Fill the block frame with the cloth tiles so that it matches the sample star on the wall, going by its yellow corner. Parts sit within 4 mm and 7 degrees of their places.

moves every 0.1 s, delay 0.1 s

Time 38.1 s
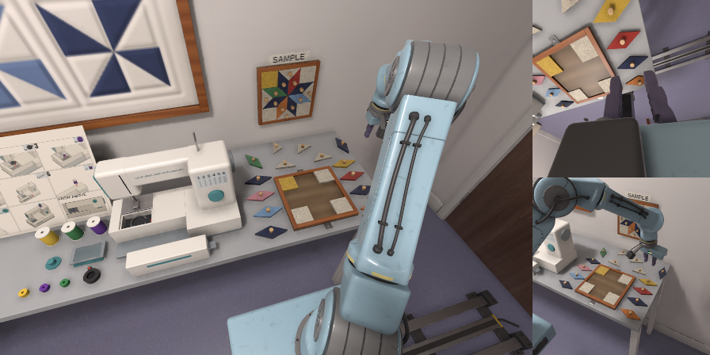C548 R581632415499599512600500506027e558547338

R461522538503504500500
R460523537503504500500
R459525535502504500500
R458527533502504500500
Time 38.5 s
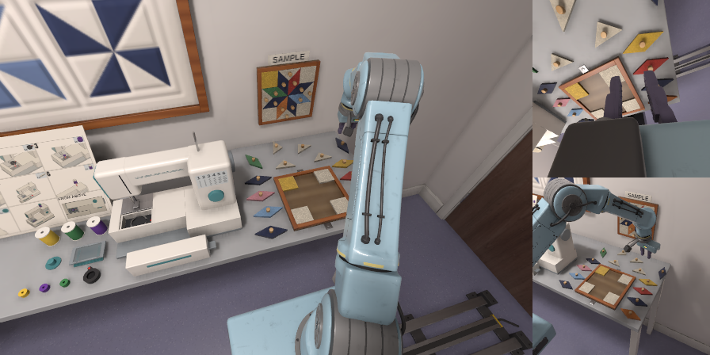C548 R564642431500599516600500500027e549558350

R458529530503504500500
R458531528503504500500
R460532525502503500500
R461534522502503500500
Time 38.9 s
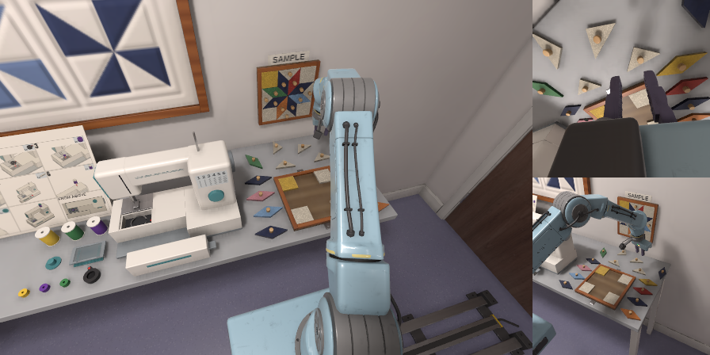C548 R546655444501598519600500494027e538572360

R471531516
R481529510502501500500
R492523505501501500500
R496516501
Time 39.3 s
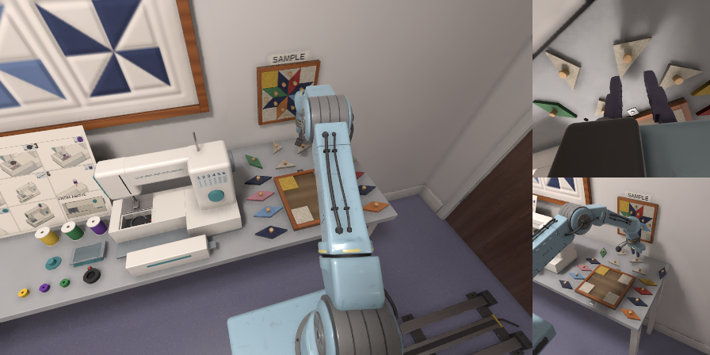C548 R537667449502598521600500492027e533583365

R500508500
R501503500
hold
R500500500
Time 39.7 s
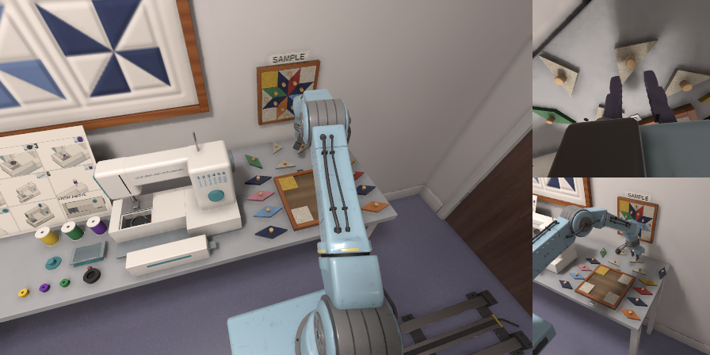C548 R537669449502598521600500492027e533584365

hold
R501500501
R502499503
R503502504
R503506505
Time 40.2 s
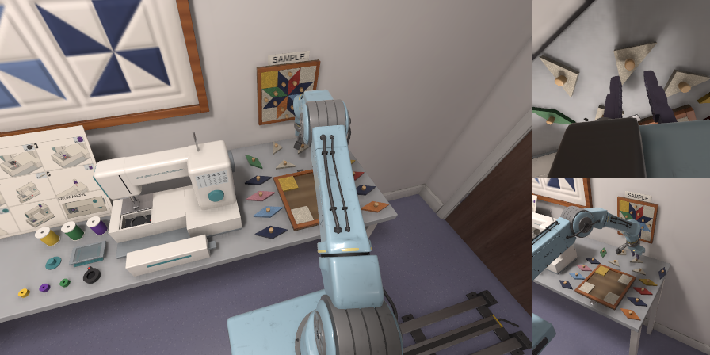C548 R538669450502598521600500492027e533585366

R502510505
R501514505
R501512503
R502510502500500500483
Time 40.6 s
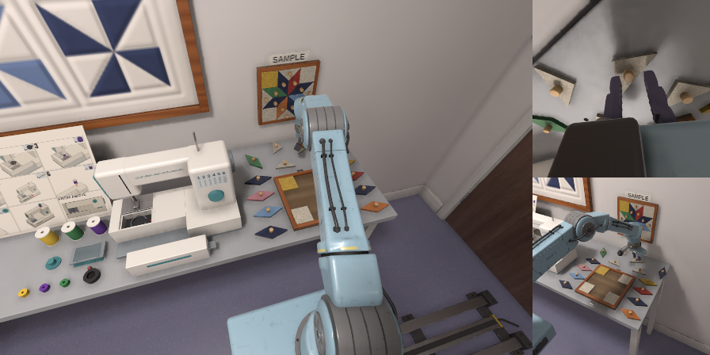C548 R538675452502598520600500492027e534591367

R502504501
hold
hold
hold
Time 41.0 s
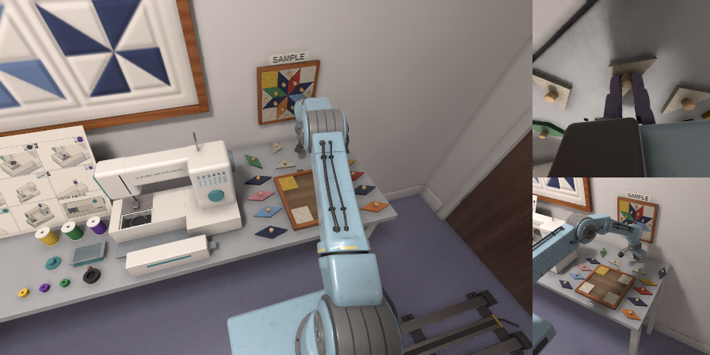C548 R539676452502598521600500492013e534592368

R500498500
R500495499500500500497
R500490497500500500497
R500483496500500500497
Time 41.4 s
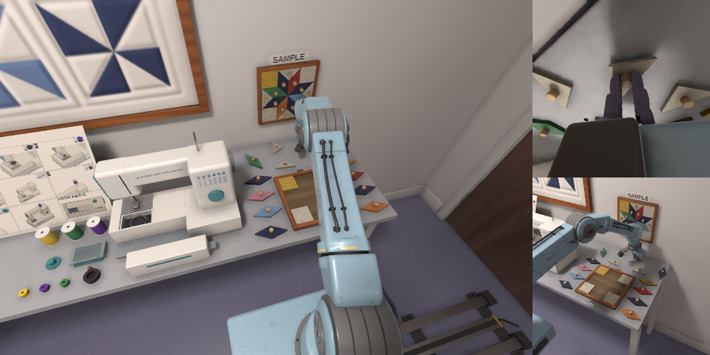C548 R539674451502598520600500492013e534589367

R501479491500497500497
R504480484500493500500
R510485474500487500500
R515491463500480500500
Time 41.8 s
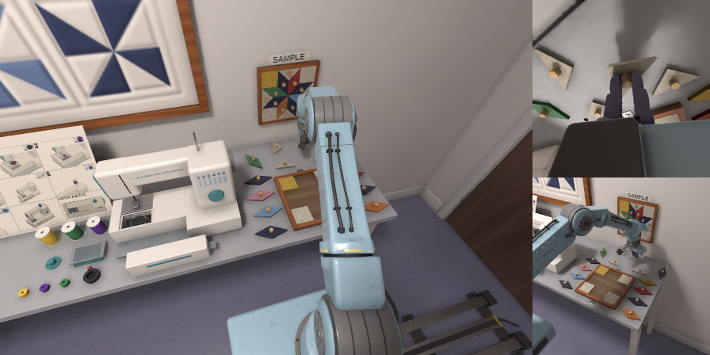C548 R541666445500598521600500502013e537577362

R519496455500475500500
R521498452500472500500
R522499448500470500500
R522499448500471500500
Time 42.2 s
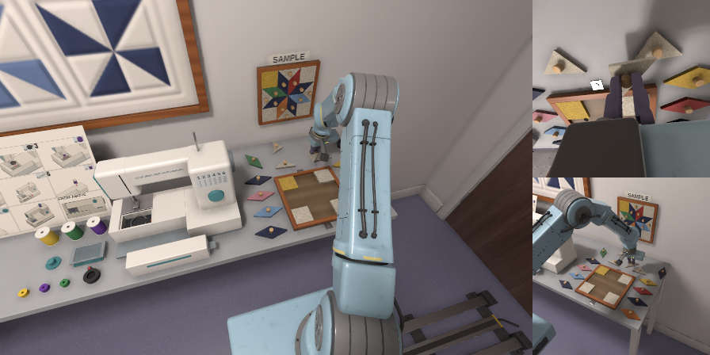C548 R550665423492598519591499542013e552561352

R522500450499471500500
R523500449499470500500
R522501452500472501500
R519502457500476501500
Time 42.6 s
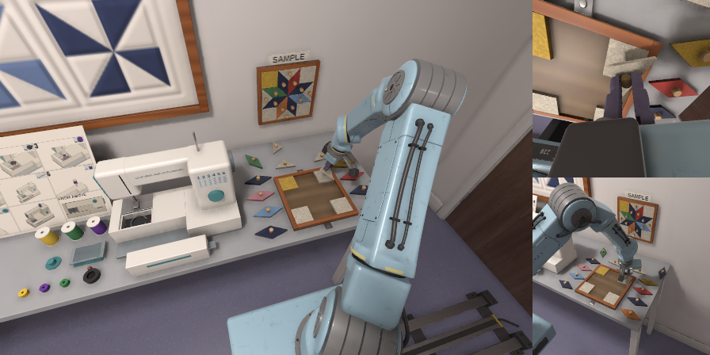C548 R559665402485598514565499576013e569554341

R516506466499481500500
R511510478500487500500
R506512489500493500500
R503509495
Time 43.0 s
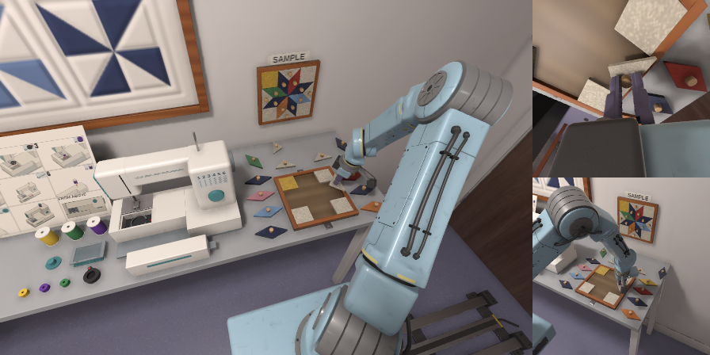C548 R563668391482598510547500588013e577554336

R500505500
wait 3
R500500500
R500501499
R500502498499501500500
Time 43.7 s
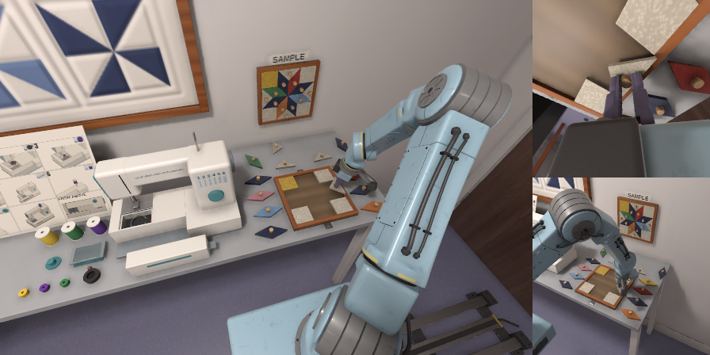C548 R564670391482598510547500588013e578555337

R500503498
R499504499
R500505500
R500506500
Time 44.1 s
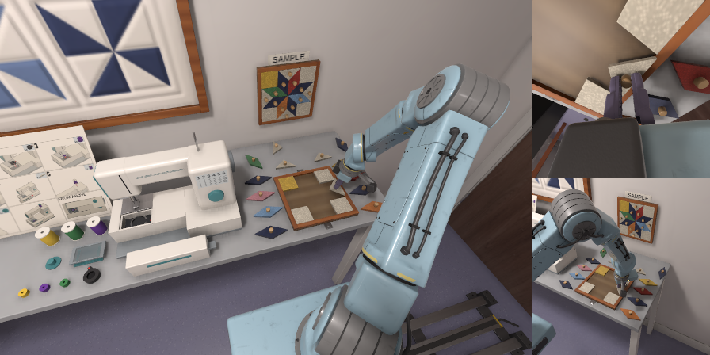C548 R563671390482598509548500588013e578555338

R501505500
R501505500
R502504501
R501503501
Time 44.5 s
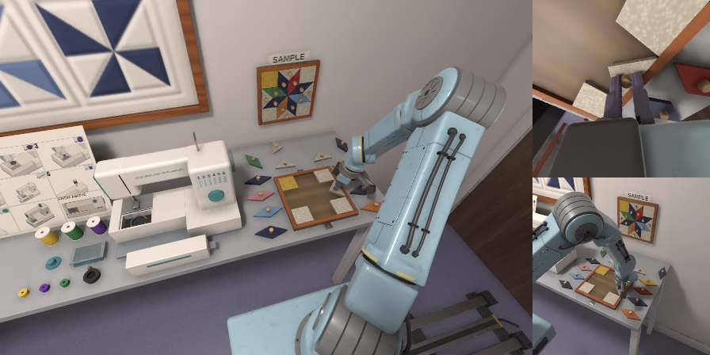C548 R564673390482598509548501588013e578557339

hold
R500501500
hold
hold
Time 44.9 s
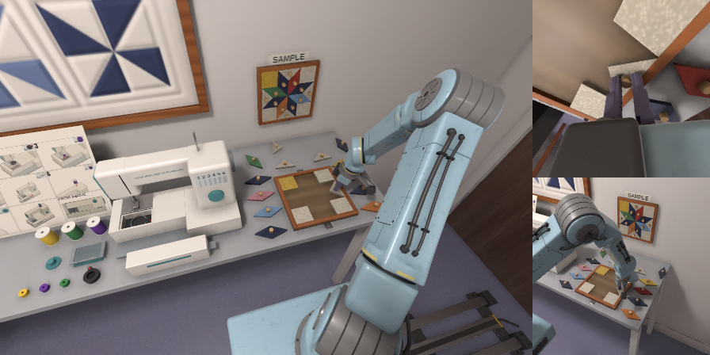C548 R564674391482598509548500588013e578558339

R500500500500500500509
hold
hold
hold
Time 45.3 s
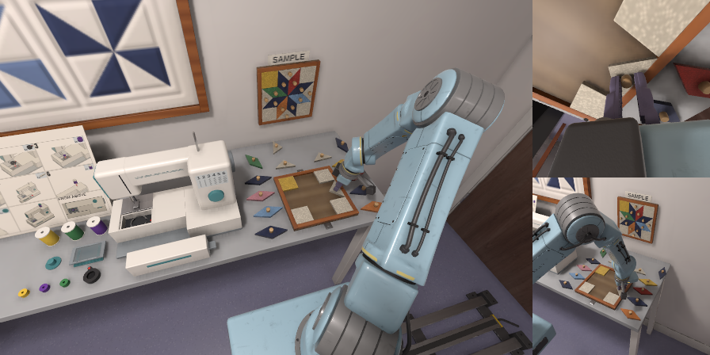C548 R564674391482598509548500588022e578558339

R500499500
R500495499
R499491498
R499486498
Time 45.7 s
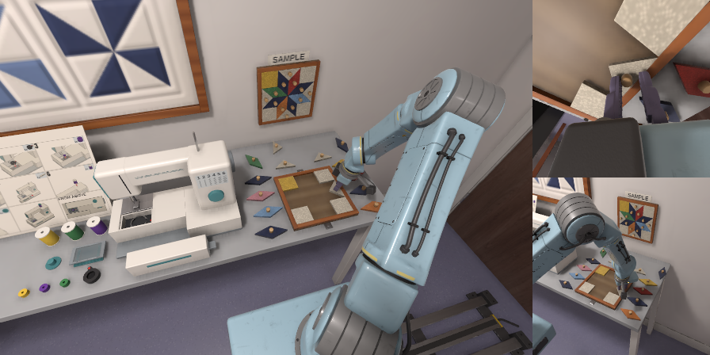C548 R564673390482598510548500588022e578556338

R500485500499500500505
R499489505499499500500
R498495513499498499500
R496499525499496497500
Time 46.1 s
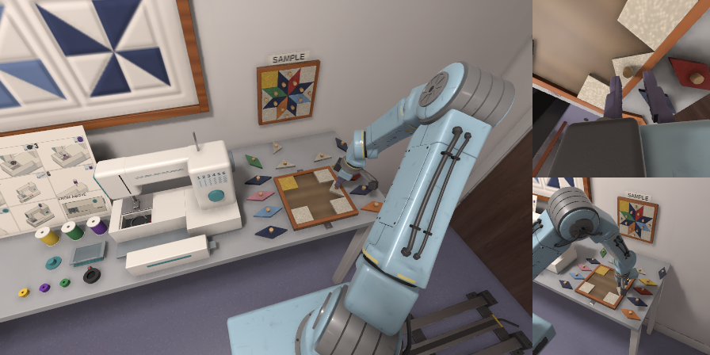C548 R564667392482598509547501588027e576554337

R495500535498494495500
R494501543498493494500
R493501548498492494500
R493502550498492494500
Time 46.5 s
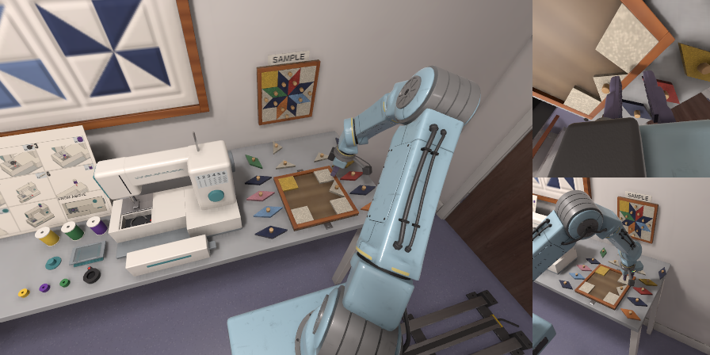C548 R561667407489599504539500592027e569562348

R493504550498492493500
R494506544498493494500
R495508538499494495500
R497507527500496496500
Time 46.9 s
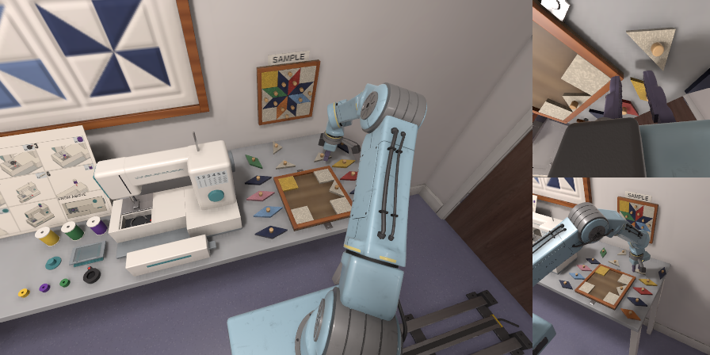C548 R559669428497600500529501596027e561577359

R498505516500497498500
hold
R500501502
hold
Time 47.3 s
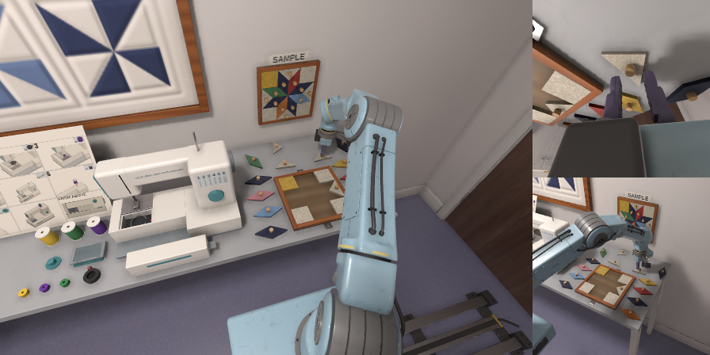C548 R558671434499600500525501597027e558582362

hold
R500502500
R500505501
R500510501
R500512501500500499500
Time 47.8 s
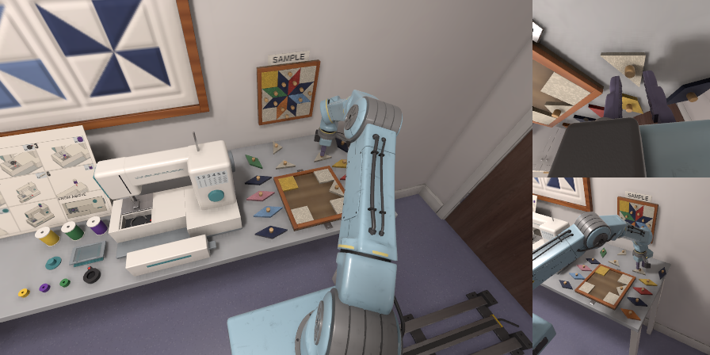C548 R558673434499600500525500597027e558584362

R501509501
R501506502500500500483
R501504502
hold
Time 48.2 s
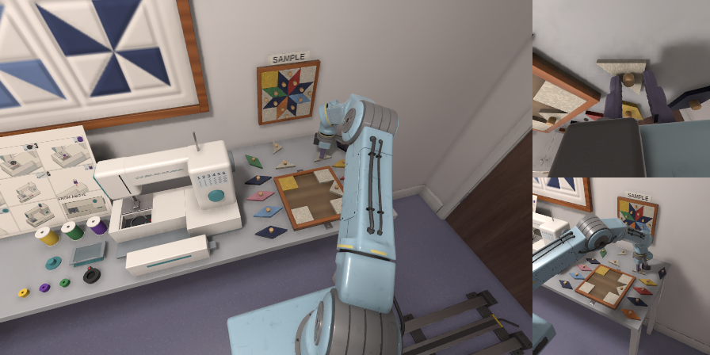C548 R558676435500600500525500597022e558586363

hold
R500499500
R500497500
R500493500
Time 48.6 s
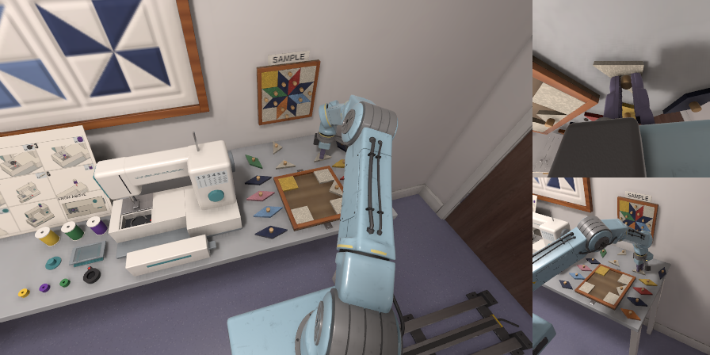C548 R558676435500600500525500597013e558586363

R500487500
R499482499500501500500
R497481494500505500500
R493482488500509500500
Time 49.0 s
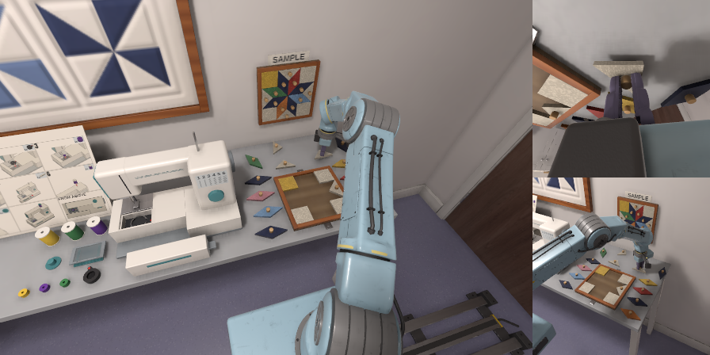C548 R558670434500600500527500596013e558581361

R487488481500516500500
R481493474500522500500
R477497469500527500500
R476499466500529500500
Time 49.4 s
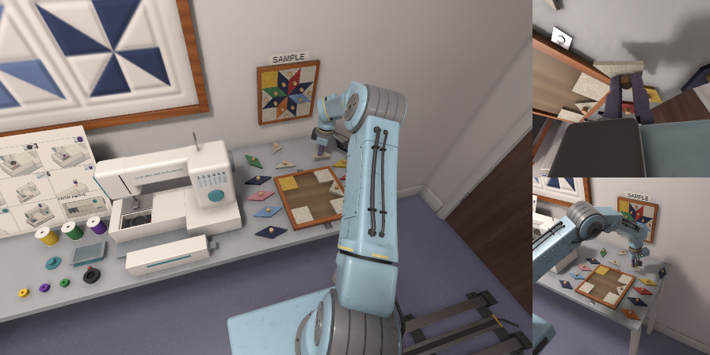C548 R553666427500600500547500588013e555572358

R477500466499529500500
R477500466499529500500
R477500466500529500500
R476500465500530500500
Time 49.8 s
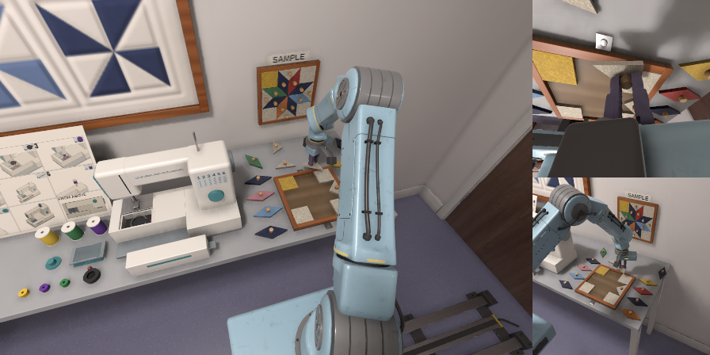C548 R541666410500600500583500555013e543557350

R477500466499530500500
R477500466499530500500
R477500466499529500500
R478500466499529500500
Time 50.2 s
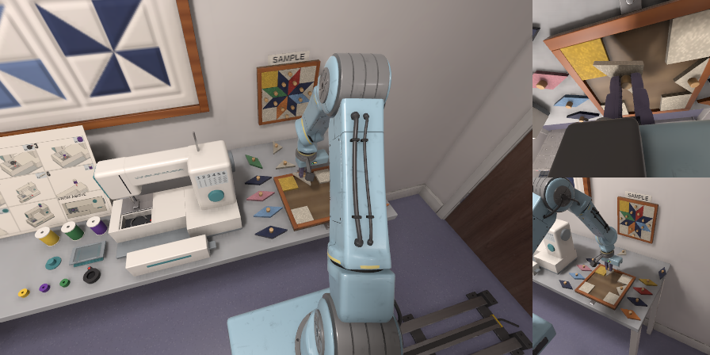C548 R531666396500600500599500513013e533550344

R479501469500527500500
R482503473500523500500
R488508481499517500500
R493511489499511500500
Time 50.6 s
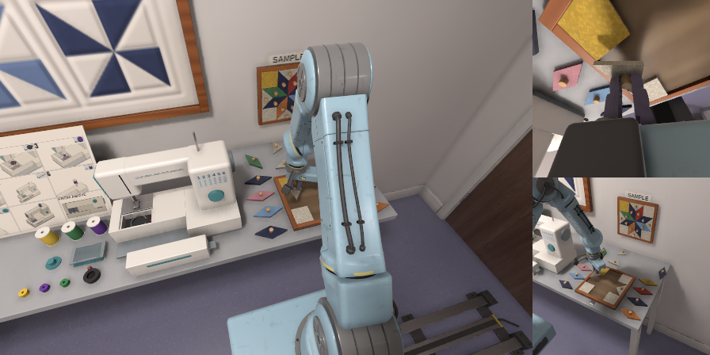C548 R523667383500600500597500476013e524547340

R496511494
R498508498
hold
hold
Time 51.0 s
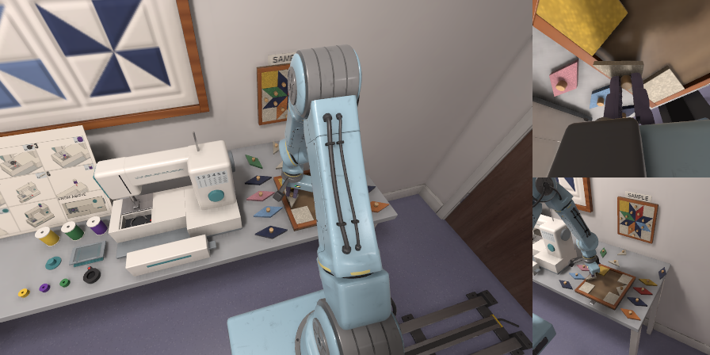C548 R522671381500600500595500469013e523548342

R500500500
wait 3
R500501501
R500502501501500500500
R500503501
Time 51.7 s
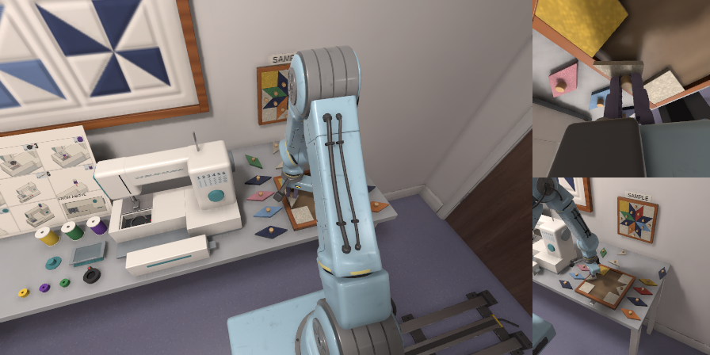C548 R522671381500600500595500470013e523549342

R500504500
R500505500
R499505499
R499505499
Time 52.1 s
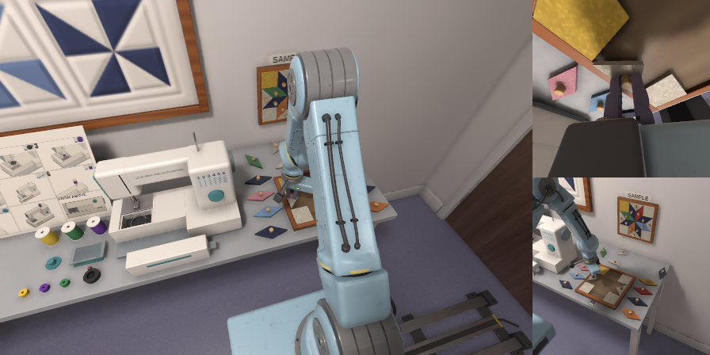C548 R522673381500600500595500470013e522550343

R498504500
R499503500
R499502500
hold
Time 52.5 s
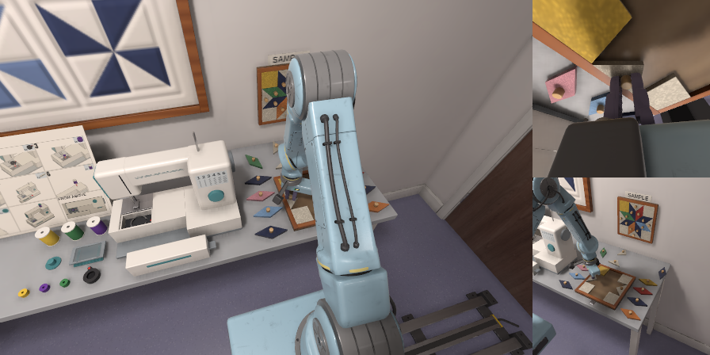C548 R521674381500600501595500470013e522551344

hold
R500500500500500500509
hold
hold
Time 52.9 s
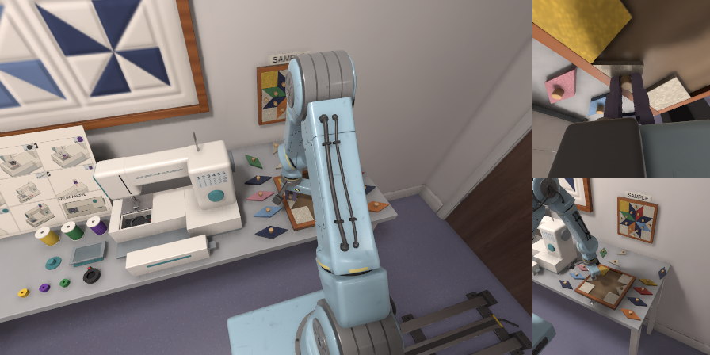C548 R521674381500600500595500470019e522551344

hold
hold
R499496500
R498491501
R498486502
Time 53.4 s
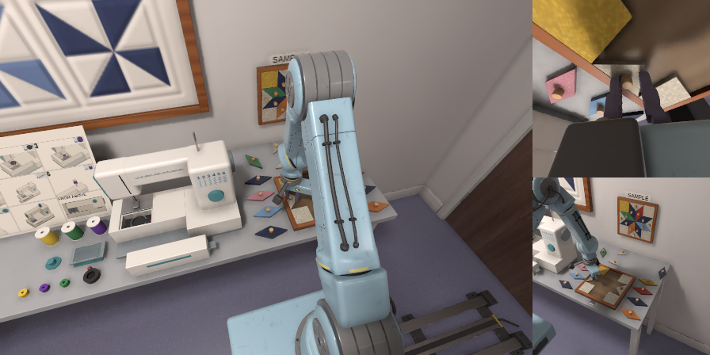C548 R521673381500600500595500470022e522550343

R499484505500499500505
R499488514500496500500
R498495526500493500500
R497500540499490500500
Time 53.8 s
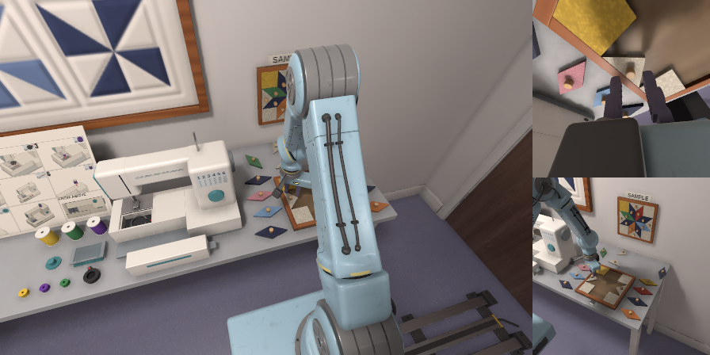C548 R520668386500600501596500473027e522549342

R496500550500487500500
R496501554500486500500
R497503556500486500500
R497506552500487500500
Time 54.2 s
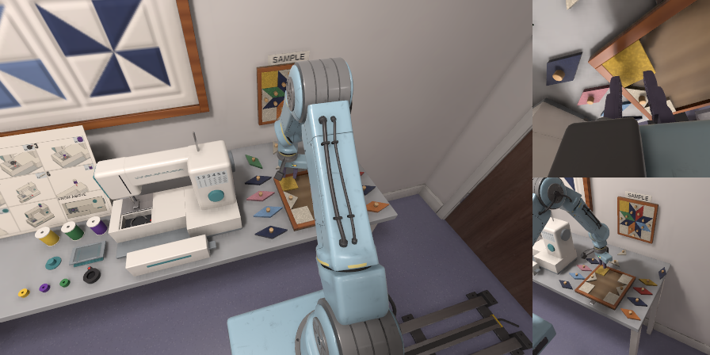C548 R519668407500600500600500492027e524561352

R497507545501488500500
R498506531501491500500
R499504519500495500500
R499502508500498500500
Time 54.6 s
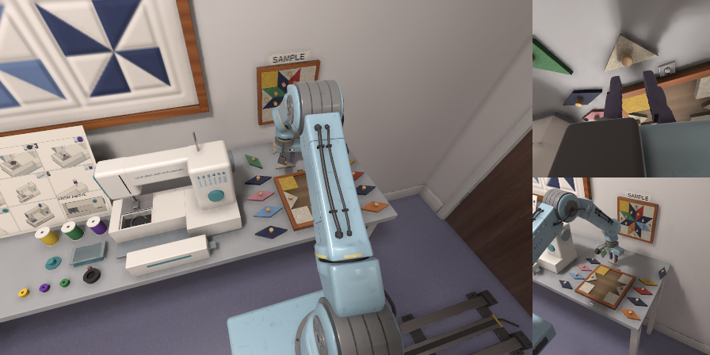C548 R518671424500600500600500508027e525572359

hold
R500500501
hold
hold
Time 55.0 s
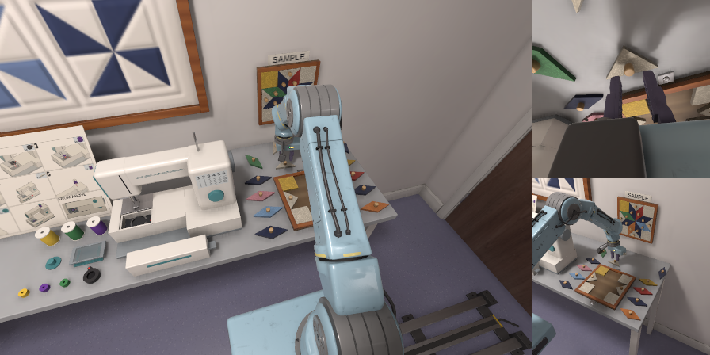C548 R518671425500600500600500509027e525573360

R500502500
R500505500
R500509501
R501512500
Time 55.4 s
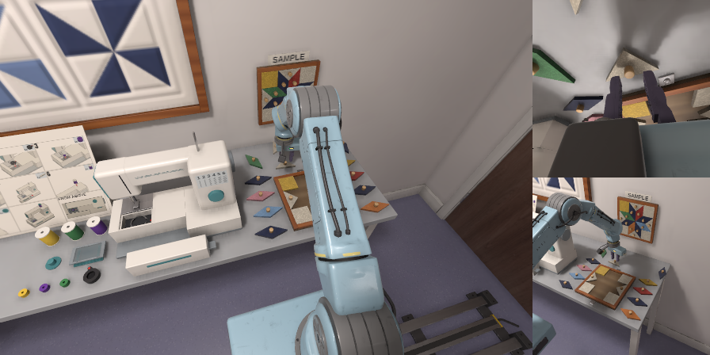C548 R518673426500600500600500509027e525574360

R502510500
R502507500501500500484
hold
R501501500
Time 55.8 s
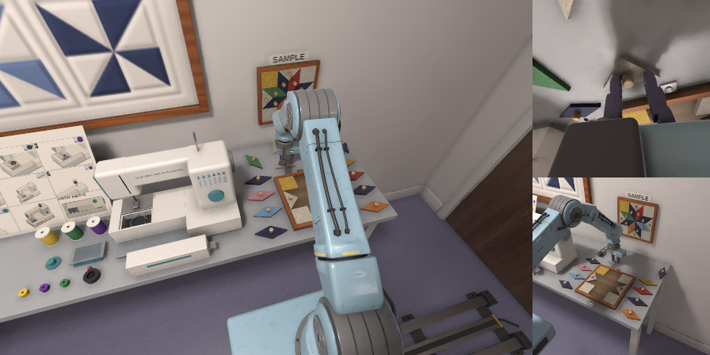C548 R518676426500600500600500509019e525576361

hold
R500499500500500500496
R500497500
R500493500
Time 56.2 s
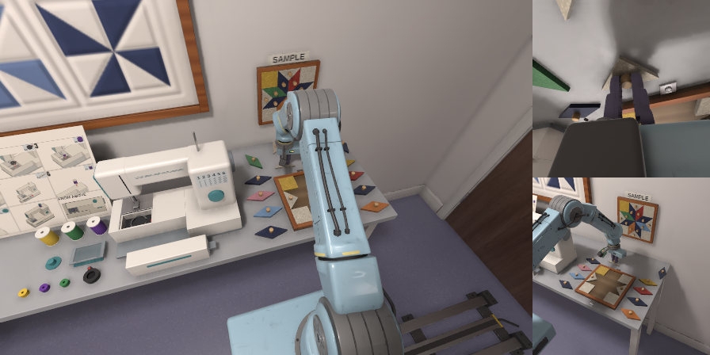C548 R519676426500600500600500509012e525575361

R500487500
R501482498
R504481492
R508482484499499500500
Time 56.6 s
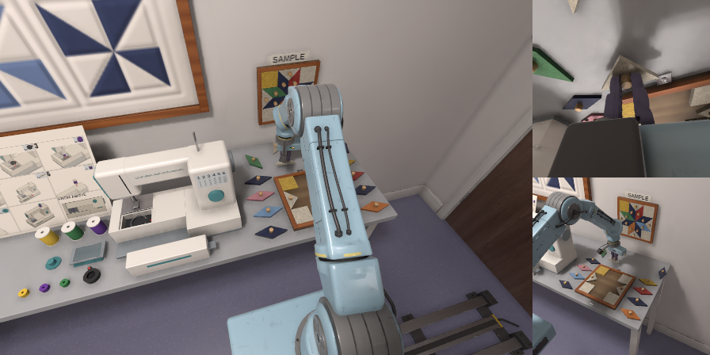C548 R519669424500600501600500509012e525570358

R515488471499498500500
R520494460500498500500
R524497452500498500500
R525498448500498500500
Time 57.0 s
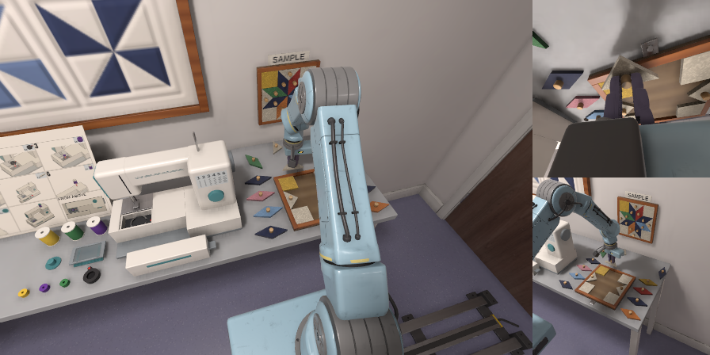C548 R527665408500600500599500512012e531557350

R526500448500497500500
R526500448499497500500
R526500447499497500500
R525500449
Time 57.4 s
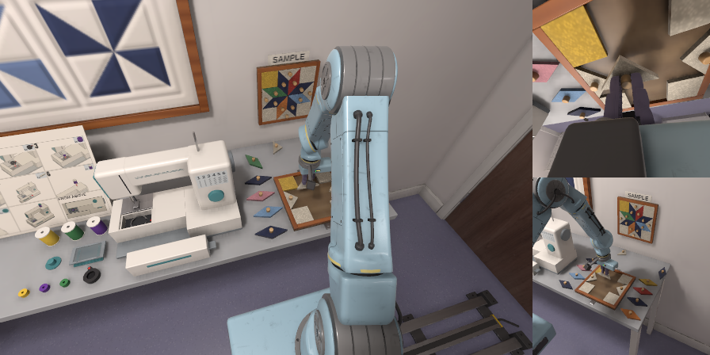C548 R538665385500600500599500516012e538546341

R523501453500498500500
R521503459500498500500
R516508469
R509512481499499500500
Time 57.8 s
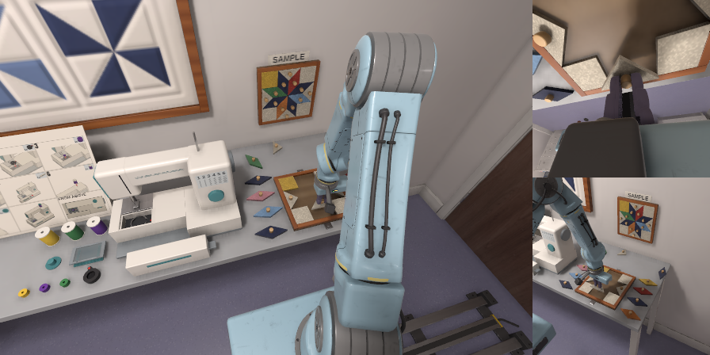C548 R547667367500600501598500518012e544541335

R504512491
R501508498
R500504500
hold
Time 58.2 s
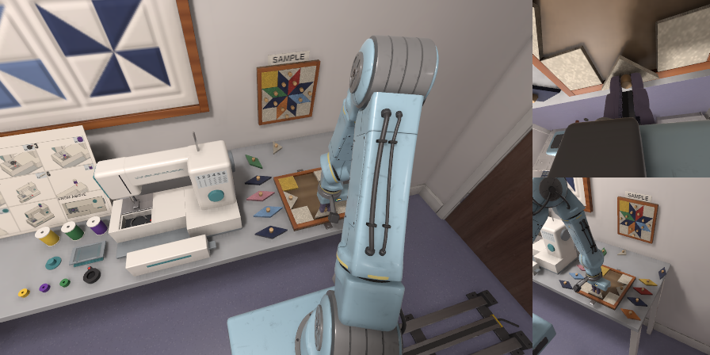C548 R548671365500600500598500519012e546543337

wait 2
R500501500
R500502500
R500504500
R500505500
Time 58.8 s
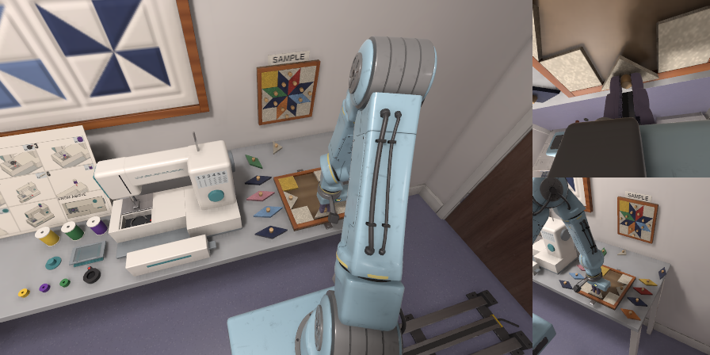C548 R548671365500600500598500519012e546544338

R500506500
R501505499
R501504498
R501503498
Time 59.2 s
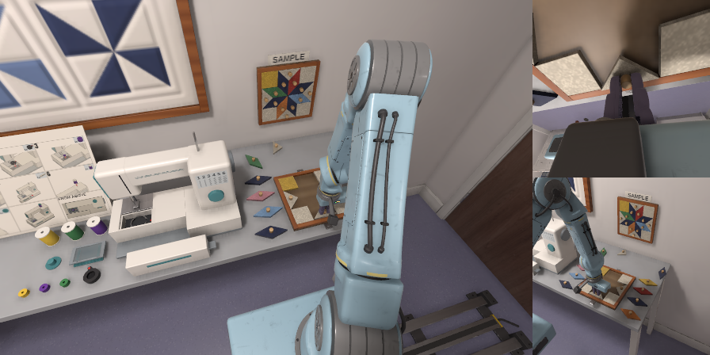C548 R548674365500600500598500519012e546545339

R500502499
R500501499500500500500
hold
hold
R500500499500500500510
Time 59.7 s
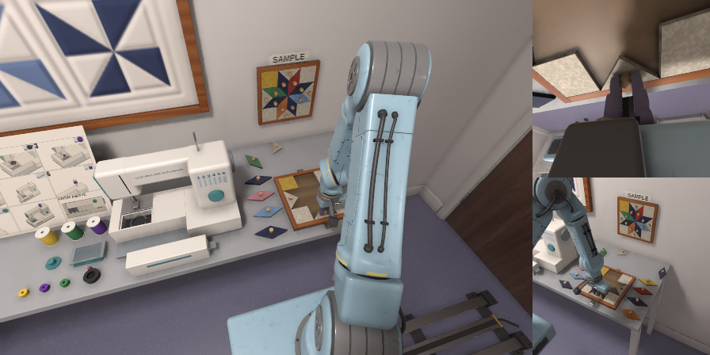C548 R548674365500600500598500519012e546546340

hold
hold
hold
R499498500
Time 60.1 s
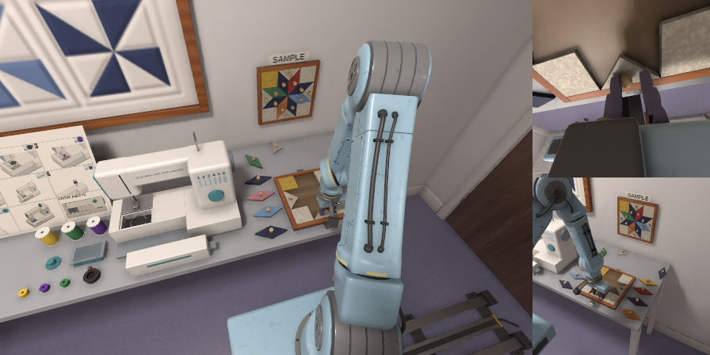C548 R548674364500600500598500519022e546546340

R498494500
R498489500
R499485500
R498485503500500500505
